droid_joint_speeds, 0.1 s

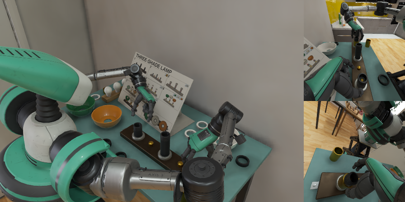R joints 121 63 -114 90 131 -107 -123, 414 -323 115, 0 0 -100, -87 49 0, 65, tips 15 6 125, 24 86 125, 6 87 126, -10 40 65, -22 40 58. L joints 83 36 -71 85 124 -79 -17, 445 19 122, -59 -16 -79, -26 97 0, 45, tips 15 -6 124, 15 -87 126, 6 -44 74, -10 -40 66, -21 -39 60. Torso joints 225. Base. Camera -140 -652 823, 57 59 -57, 71 -70 -1

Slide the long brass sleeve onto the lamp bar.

[0.41, 0.34, -0.10, 0.36, 0.09, -0.22, 0.18, 0.33, 0.000, 0.000, 0.000, 0.000, 0.000, 0.000, 0.000, 0.000, 0.000, 0.000, 0.000, 0.000, 0.000, 0.000, 0.000, 0.00, 0.00, 0.00, 0.00, 0.00, 0.00, 0.01, 0.53, 0.000, 0.000, 0.000, 0.000, 0.000, 0.000, 0.000, 0.000, 0.000, 0.000, 0.000, 0.000, 0.000, 0.000, 0.000, -0.001, 0.000, 0.000, 0.00]
